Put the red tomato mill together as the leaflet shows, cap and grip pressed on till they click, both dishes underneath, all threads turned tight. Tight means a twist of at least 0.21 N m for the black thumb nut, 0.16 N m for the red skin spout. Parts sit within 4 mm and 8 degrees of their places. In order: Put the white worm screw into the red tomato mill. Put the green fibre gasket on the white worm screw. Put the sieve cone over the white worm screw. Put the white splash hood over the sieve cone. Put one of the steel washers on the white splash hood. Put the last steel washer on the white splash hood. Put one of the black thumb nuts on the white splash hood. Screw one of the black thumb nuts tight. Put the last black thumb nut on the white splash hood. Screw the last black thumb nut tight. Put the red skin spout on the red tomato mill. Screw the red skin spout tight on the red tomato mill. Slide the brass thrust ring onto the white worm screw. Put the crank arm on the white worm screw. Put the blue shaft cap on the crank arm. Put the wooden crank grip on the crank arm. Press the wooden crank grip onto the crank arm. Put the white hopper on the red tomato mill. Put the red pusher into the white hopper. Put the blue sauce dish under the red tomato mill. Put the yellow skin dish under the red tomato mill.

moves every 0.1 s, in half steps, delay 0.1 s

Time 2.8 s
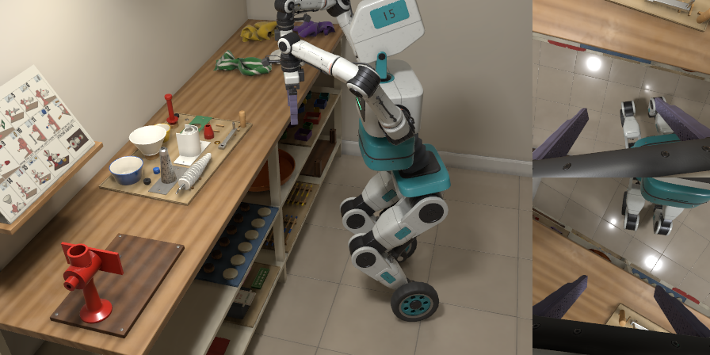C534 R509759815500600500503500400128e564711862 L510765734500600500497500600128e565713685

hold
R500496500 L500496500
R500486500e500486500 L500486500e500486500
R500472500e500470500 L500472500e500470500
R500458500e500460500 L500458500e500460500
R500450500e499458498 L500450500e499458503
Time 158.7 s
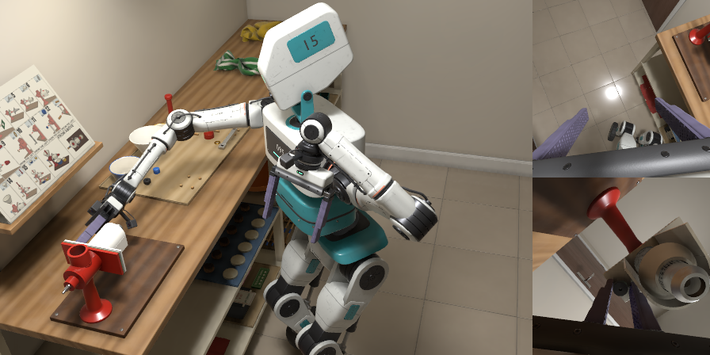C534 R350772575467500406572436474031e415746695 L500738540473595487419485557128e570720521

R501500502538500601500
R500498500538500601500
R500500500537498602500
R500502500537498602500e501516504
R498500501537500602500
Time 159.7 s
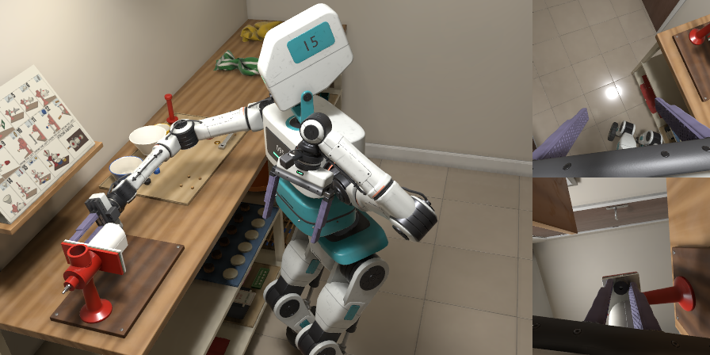C534 R350772575466501406518598495031e416757698 L500738540473596487419485557128e569720521

R500500500537498602500
R500500500537500602500
R500500500537500602500
R500498500537500602500
R500500500536500600500e504514499
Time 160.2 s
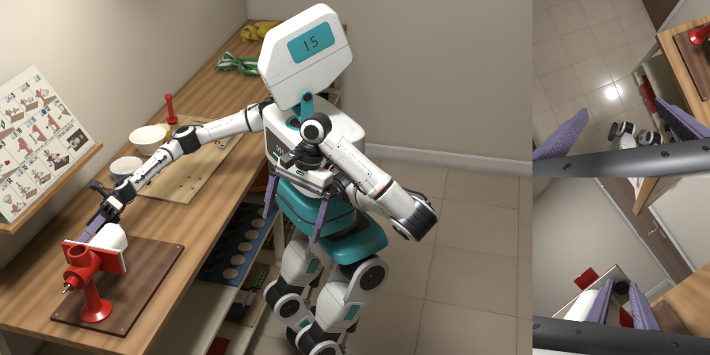C534 R350772575466501406430566526031e418763698 L500738540473595487419485557128e569720521

R500500500536498600500
R500500500537498602500
R502502499537500602500
R502500499537500602500
R500498500537500602500
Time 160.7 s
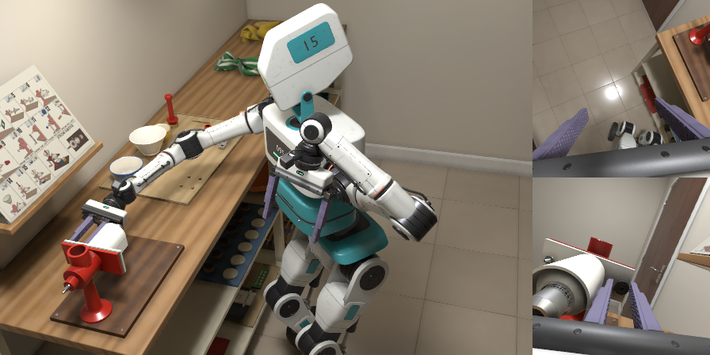C534 R350772575466500406410470533031e419768698 L500738540473595487419485557128e569720521

R500500500538500601500
R500502500538500601500
R500498500534498594500
R500502500521498558500
R500500500507500521500
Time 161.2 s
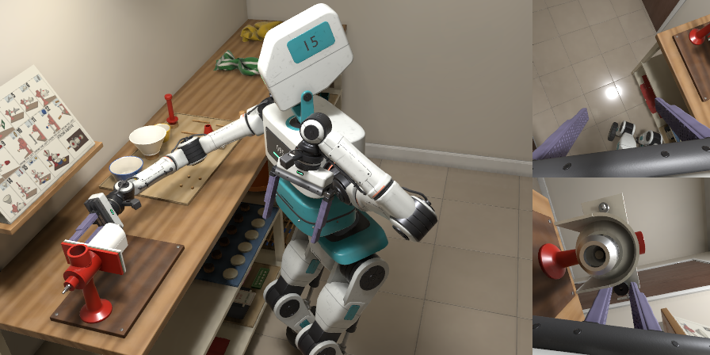C534 R350772575467500406472404510031e421773696 L500738540473596487419485557128e569720521

hold
R500500500499500498469
hold
hold
hold
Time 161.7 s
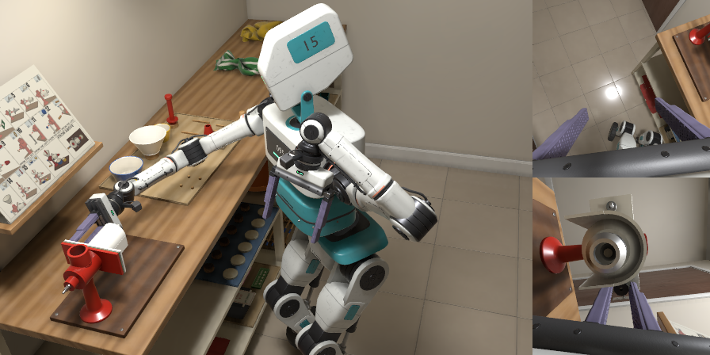C534 R350772575467500406476403509027e421774696 L500738540473595487419485557128e569720521

hold
hold
R500500500484500457500
R500500500468500414500
R500500500464500400500
R500502500463500398500e490474507
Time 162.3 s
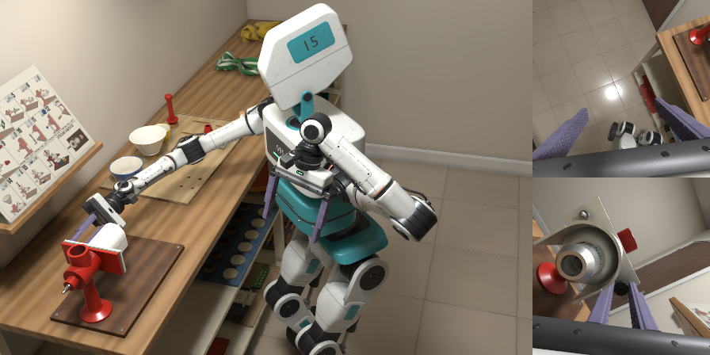C534 R350772575466500406439424522027e421772696 L500738540473595487419485557128e569720521

R499502498463502396500
R500502500463502398500
R500502500463500398500
R501502497463500398500
R501502497463500398500
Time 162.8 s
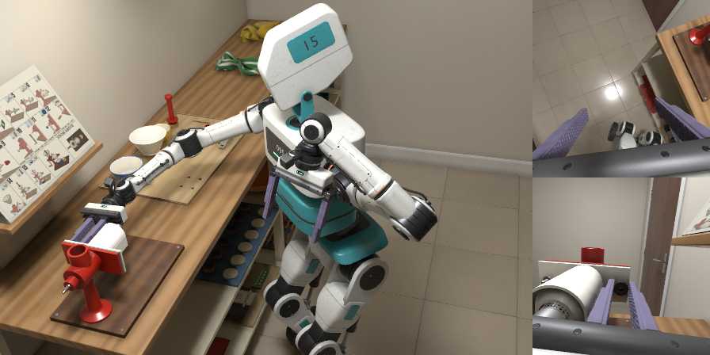C534 R350772575466500406407517534027e419766698 L500738540473595487419485557128e569720521

R501502497463500398500
R501502497463500398500
R503502497463500398500
R503502497463500398500
R503502497463500398500
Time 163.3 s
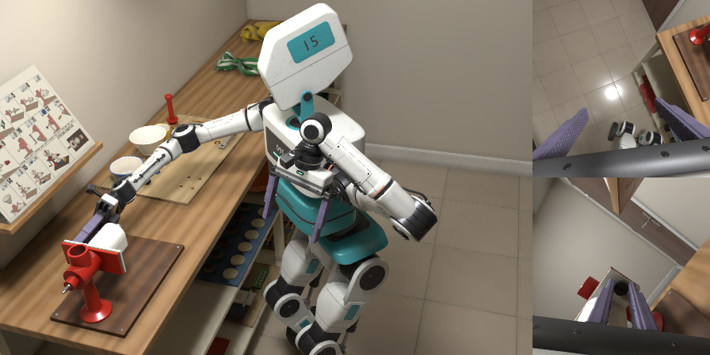C534 R350772575466500406467594512027e417762698 L500738540473595487419485557128e569720521

R503502497465500398500
R503502497465500398500
R503500497463500398500
R503500497463500398500e497470497
R503500497463500398500
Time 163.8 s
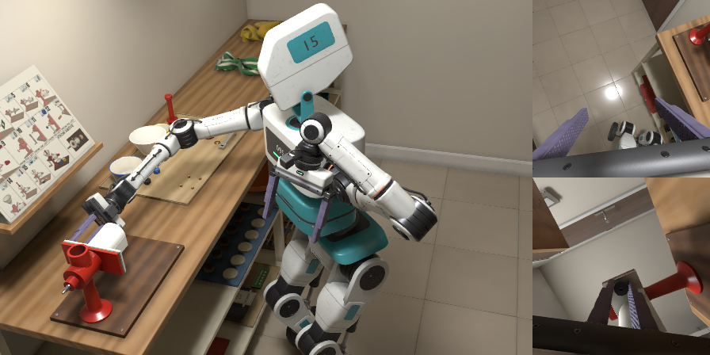C534 R350772575466501406559578479027e416756698 L500738540473595487419485557128e570720521

R503500497463500398500
R503500497463500398500
R503500497463500398500
R503500497463500398500
R503498497463500398500
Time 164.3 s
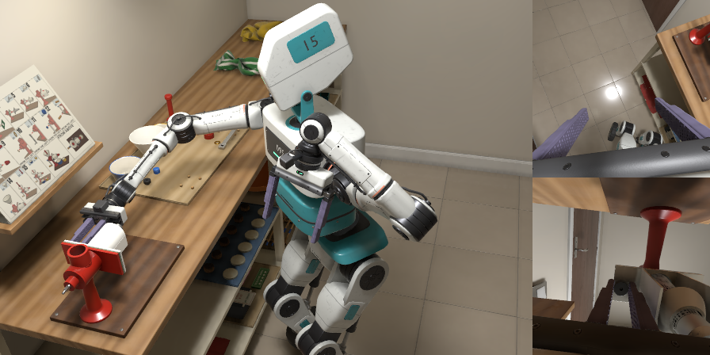C534 R350772575467501406593486467027e415750696 L500738540473595487419485557128e570720521

R503498497463500398500
R501500497463500398500
R501500497463500398500e498484488
R501500497465500404510
R501500497479500440505
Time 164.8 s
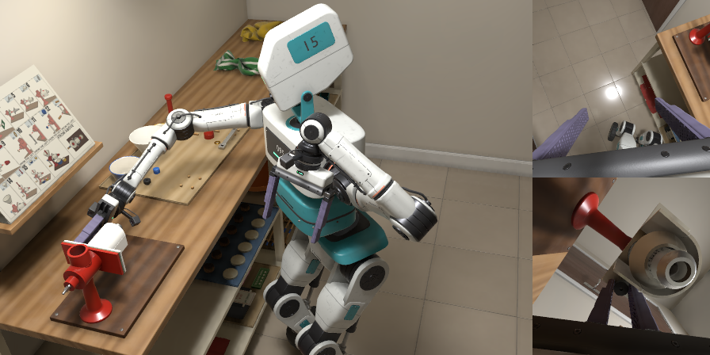C534 R350772575467500406537408487027e415746694 L500738540473596487419485557128e569720521

hold
hold
R500498500502500508500
R498498501516500543500
R498500501530500583500
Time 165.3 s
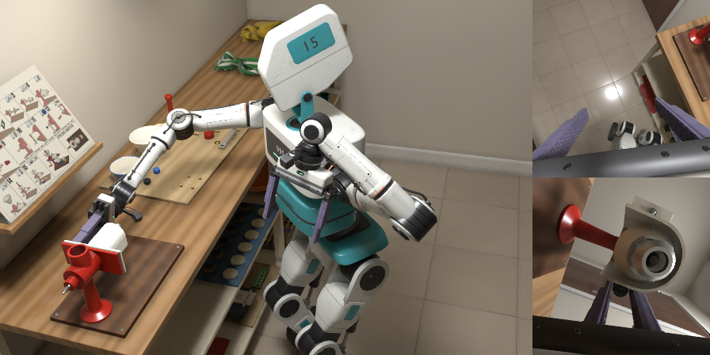C534 R350772575467500406527404491032e415745694 L500738540473595487419485557128e569720521

R498500501536500600500e502506506
R501502502537500602500
R500500500537500602500
R500502500538500601500
R500500500537500604500
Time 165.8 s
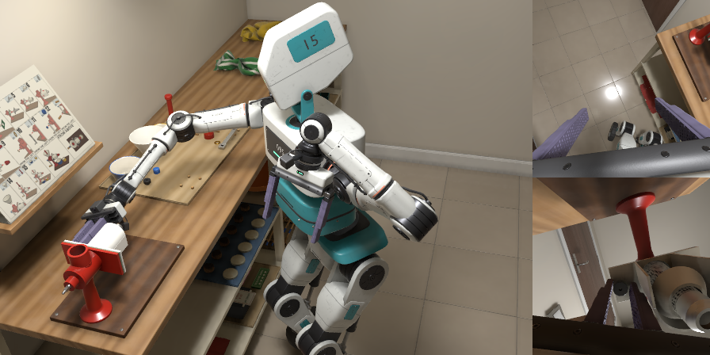C534 R350772575467501406590472468032e415748695 L500738540473595487419485557128e570720521

R500500500537500604500
R498500501537500602500
R500498500537498602500
R500502500538500601500e502514506
R498500501537500602500
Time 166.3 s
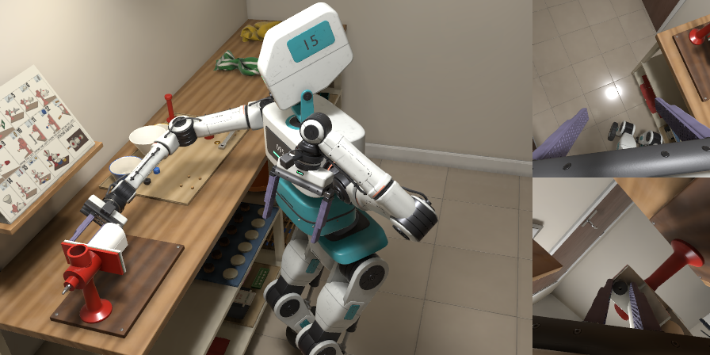C534 R350772575467501406569568477032e416753697 L500738540473595487419485557128e570720521

R500500500537498602500
R500500500537500602500
R500500500537500602500
R501500502537500602500
R500500500537500602500
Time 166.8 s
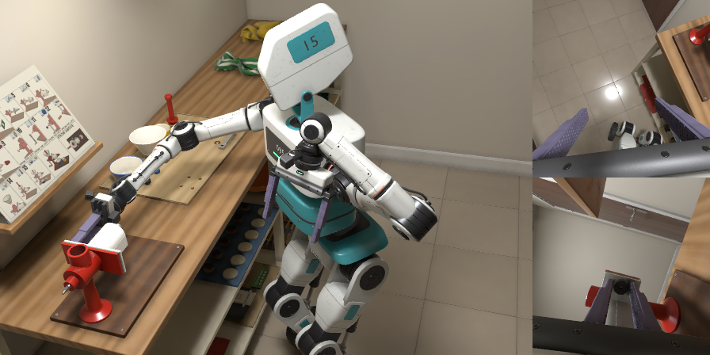C534 R350772575466501406480598509032e417759698 L500738540473595487419485557128e569720521

R500500500537498602500
R500500500537498602500
R500500500537500602500
R502498499537500602500
R502500499537498602500
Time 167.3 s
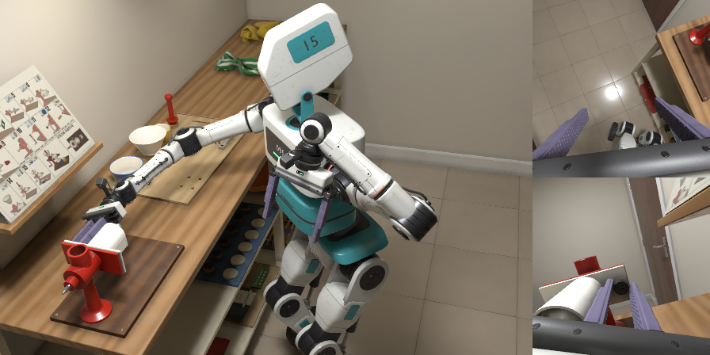C534 R350772575465501406411531533032e418765698 L500738540473595487419485557128e570720521

R501500497537498602500
R500500500537500602500e503512497
R500500500537500602500
R500500500538500601500
R500500500537500602500
